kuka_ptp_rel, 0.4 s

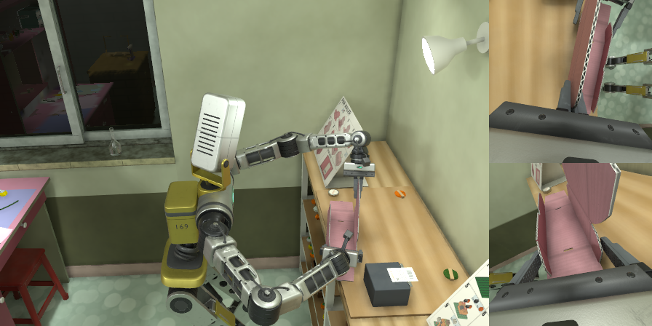R joints 78 63 -85 104 -49 38 -57, 488 -133 46, 28 84 -47, 95 -32 0, 110. L joints 103 9 -83 38 -66 97 -68, 572 42 157, -8 -40 -91, -98 22 -1, 2. Torso joints 315. Base. Camera 169 -1349 1121, -1 87 -50, 100 -2 -4

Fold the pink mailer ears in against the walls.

R: PTP_REL {A1 -0.90, A2 -6.41, A3 -0.26, A4 -2.64, A5 -0.96, A6 -0.02, A7 -0.62}
R: GRIP(109.6)
L: PTP_REL {A1 0.02, A2 0.01, A3 0.00, A4 0.07, A5 0.00, A6 -0.01, A7 0.06}
L: GRIP(0.0)
